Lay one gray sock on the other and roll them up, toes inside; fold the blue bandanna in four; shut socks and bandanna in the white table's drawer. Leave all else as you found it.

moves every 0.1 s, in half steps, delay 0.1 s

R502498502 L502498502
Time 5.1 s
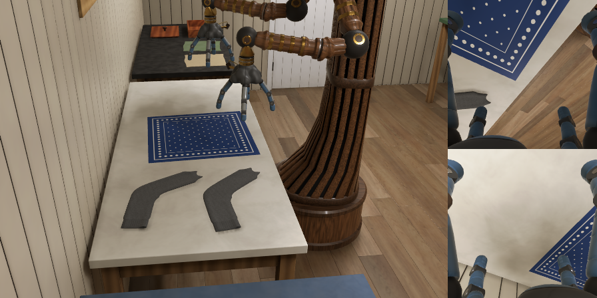C528 R486672818500600500489500401195t500390679i609500679m500609679r391500679e587607793 L524682681500600500511500599196t500610679i610500679m500390679r390500679e628618682

Le498490486
Le498474466
Le498462456
Le496460454
Le494458454
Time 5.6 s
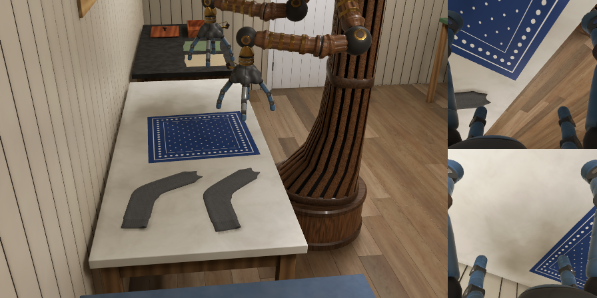C528 R486672818500600500489500401195t500390679i609500679m500609679r391500679e587607793 L524682681500600500511500599196t500610679i610500679m500390679r390500679e628613676

Le494458456
Le492456457
Le490454457
Le490464469
hold
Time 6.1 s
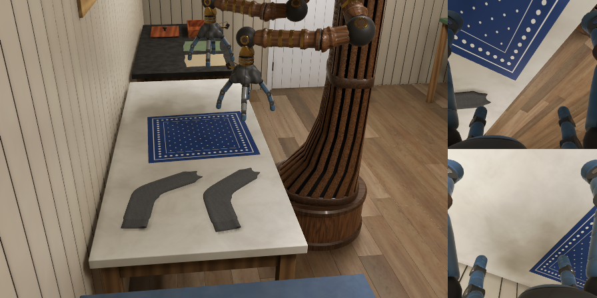C528 R486672818500600500488500401195t500390679i609500679m500609679r391500679e587607793 L524682681500600500511500599196t500610679i610500679m500390679r390500679e626601664

hold
hold
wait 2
L503500504
L503502508
L503502510502500502500
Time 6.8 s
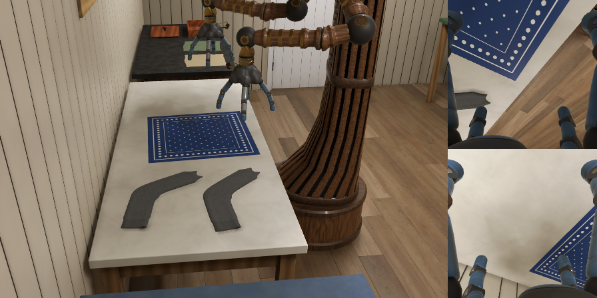C528 R486672818500600500489500401195t500390679i609500679m500609679r391500679e587607794 L524682681500600500511500599196t500610679i610500679m500390679r390500679e626599663

L504502512504500501500
L506504515504500501500
L506508517504502501500
L505508520506502501500
L505510524506500501500
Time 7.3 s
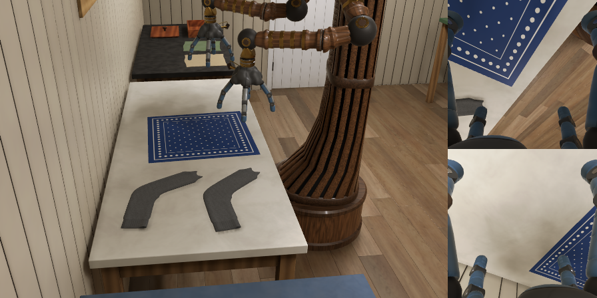C528 R486672818500600500489500401195t500390679i609500679m500609679r391500679e587607794 L524684685499600504512496599196t500610679i610500679m500390679r390500679e627601664

L506512527508500501500e504520518
L504512530508502501500e505522520
L504510532508502503500
L505512536510500503500
L503512538510500503500
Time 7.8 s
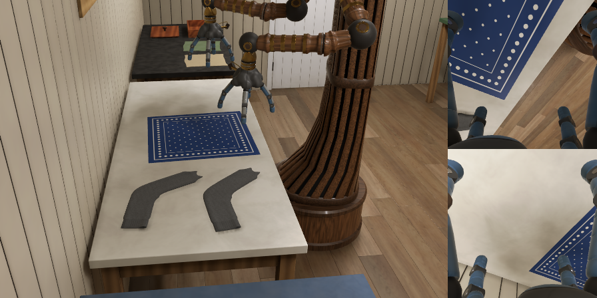C528 R486672818500600500489500401195t500390679i609500679m500609679r391500679e587607794 L525688693498599512513488598196t500610679i610500679m500390679r390500679e629605669

L501512540510502503500e505524526
L502512544513502504500e508528529
L500512548513502504500e508526529
L499512551513502506500e506526529
L497510551513502506500e506526531
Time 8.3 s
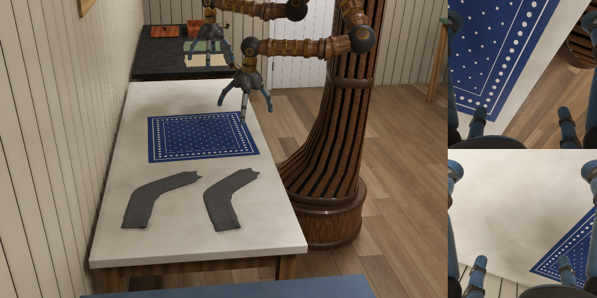C528 R486672818500600500489500401195t500390679i609500679m500609679r391500679e587607793 L524692706494597524515477596196t500610679i610500679m500390679r390500679e631612676

L493508555515502506500e502526534
L491506558515500508500e503526536
L488504560515500508500e503528538
L484502563515502510500e499530540
L482498563517502510500e498530543
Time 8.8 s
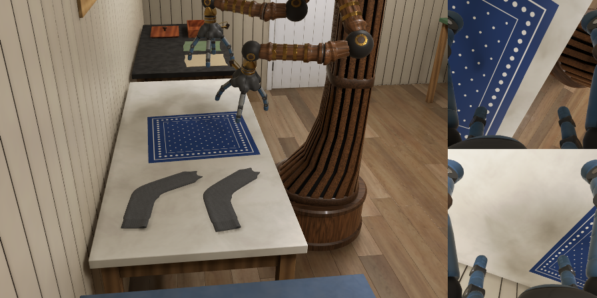C528 R486672818500600500489500401195t500390679i609500679m500609679r391500679e587607793 L521694722488592537518465592196t500610679i610500679m500390679r390500679e633619686

L480496565517502510500e498530545
L474492566516500512500e496528545
L470488566516500514500e494528547
L468484567518500516500e492528549
L465480567518500516500e489528552
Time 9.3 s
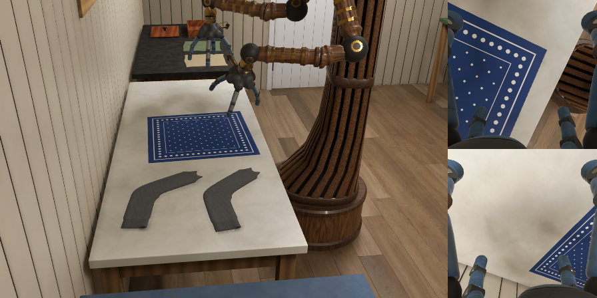C528 R486672818500600500489500401195t500390679i609500679m500609679r391500679e587607793 L513692740479583552524453585196t500610679i610500679m500390679r390500679e633627698

L460476566516500516500e485528552
L456472562517500518500e483528555
L454468563517500518500e481526555
L449462559515498520500e479524557
L449458553515496520500e479522557
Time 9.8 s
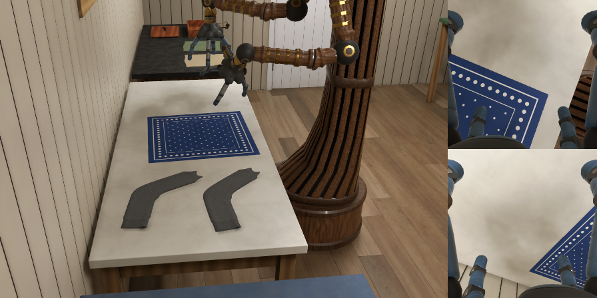C528 R486672818500600500488500401195t500390679i609500679m500609679r391500679e587607793 L500684758466569564533445577196t500610679i610500679m500390679r390500679e629635713

L449456543513496519500e477520555
L452460533509496519500e477518552
L458466522504494516500e480514545
L465472509502494512500e483512541
L472478500499494510500e485510536
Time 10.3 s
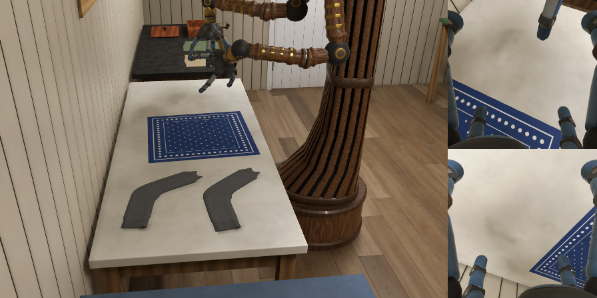C528 R486672818500600500489500401195t500390679i609500679m500609679r391500679e587607793 L485673767453556568539444573196t500610679i610500679m500390679r390500679e623640727

L479486493497492508500e490506530
L486492486495492505500e492504527
L491496479494492503500e493504525
L493500477492492501500e493504523
L494502473490492499500e493504521
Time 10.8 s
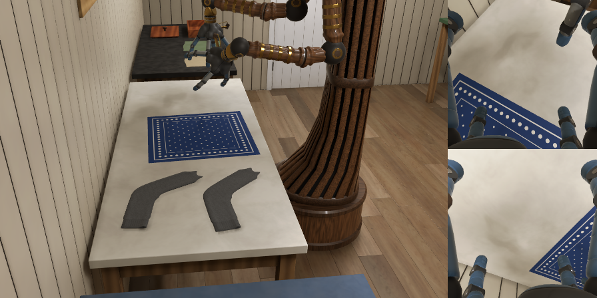C528 R486672818500600500489500401195t500390679i609500679m500609679r391500679e587607793 L480671763445556562536449578196t500610679i610500679m500390679r390500679e621641735

L496502470492492499500e493504521
L498502470492492499500e493504521
L496500470492492499500e492502519
L494496473492490499500e488502520
L491492477494490499500e485504520
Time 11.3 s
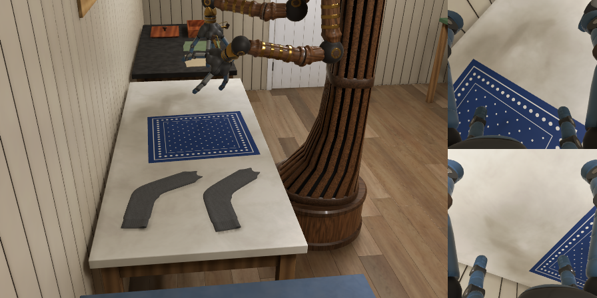C528 R486672818500600500489500401195t500390679i609500679m500609679r391500679e587607793 L478672754441561553530455584196t500610679i610500679m500390679r390500679e620642741

L490488483496492499500e480504519
L485482492500492498500e476502517
L478472501504492497500e470502516
L474464514510494499500e464504515
L469456524514496500500e457504514
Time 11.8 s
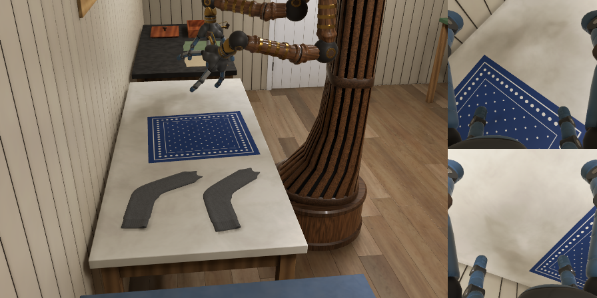C528 R486672818500600500488500401195t500390679i609500679m500609679r391500679e587607793 L473667751438562549522454586196t500610679i610500679m500390679r390500679e615643746

L464444531516496500500e451502509
L461434537520498499500e446500503
L461428543522502499500e441500500
L463424543522502497500
L465422543522504497500
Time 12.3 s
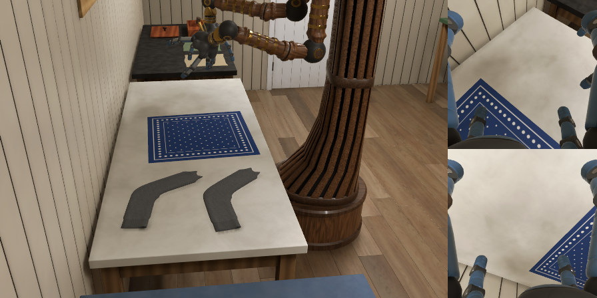C528 R486672818500600500488500401195t500390679i609500679m500609679r391500679e587607793 L462650761438553558520439577196t500610679i610500679m500390679r390500679e602643748

L471422540522506497500
L476424535520506495500e443492479
L482428531517506494500e446490471
L483422526517508492500e440488461
L489426524515508488500e440486456
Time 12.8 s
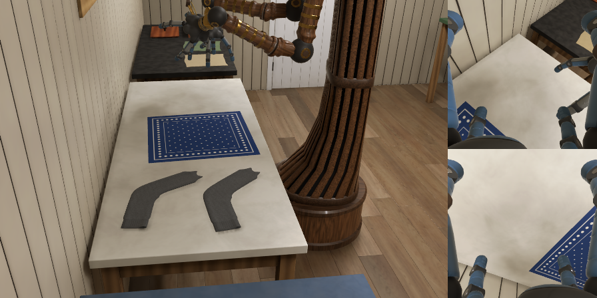C528 R486672818500600500489500401195t500390679i609500679m500609679r391500679e587607793 L454630770444545570519425564196t500610679i610500679m500390679r390500679e588642744

L496442517511508489500e450484458
L502452516509510489500e456484455
L506460517504510485500e457482449
L508474517498510484500e458478445
L511488521492510485500e460476445
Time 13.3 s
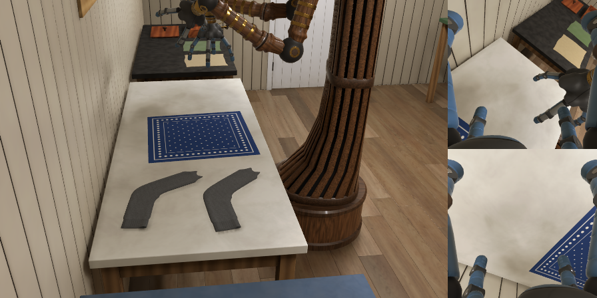C528 R486672818500600500489500401195t500390679i609500679m500609679r391500679e587607793 L454616775456546577513419557196t500610679i610500679m500390679r390500679e575638732

L511504525484510484500e463474446
L512520529478512485500e461472451
L512536529472512488500e461472453
L510546529468512490500e464472456
L511552525465512493500e462470459
